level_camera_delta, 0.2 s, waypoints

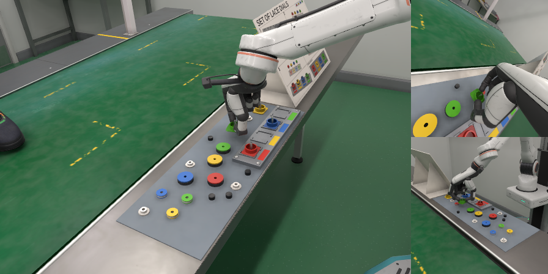R 54 521 838, 1 100 1, -18 0 98, 14, tips 24 41 154, 25 89 156, 9 62 95, -14 58 85, -31 58 77. Camera 551, -3 55 84, 100 6 0

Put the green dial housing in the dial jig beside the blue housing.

R525487516501467497486t500503499i500497499m500500500r500500500l501500500
